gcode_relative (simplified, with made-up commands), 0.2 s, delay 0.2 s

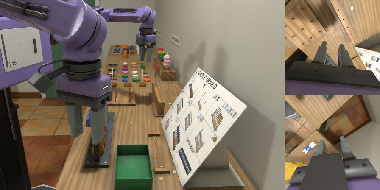R 601 -348 255, 0 0 -100, 99 -13 0, 42. L 503 397 255, 0 -1 -100, 92 -39 0, 34. Base. Camera 826 -711 498, -27 90 -35, 95 30 2

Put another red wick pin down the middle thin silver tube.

T2 G91 G1 X10.7 Y40.1 Z-7.4
